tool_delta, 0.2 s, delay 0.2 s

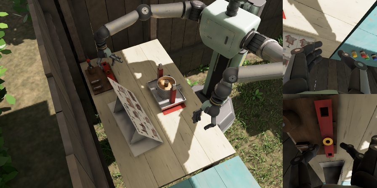R -287 1274 1181, 9 98 -18, 92 -1 40, 56, tips 0 -38 145, 23 103 129, 0 36 147, -23 101 131. L 277 1143 631, -32 91 -26, 63 0 -78, 43, tips 0 31 145, 23 -29 146, 0 -29 146, -23 -29 146. Base. Camera 1366, -3 81 59, 100 4 0

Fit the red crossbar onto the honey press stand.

R496493537500500500499t500500500i500500500m500500500r500502498 L500500501500500500501t500500500i500500500m500500500r500500500 B500500500
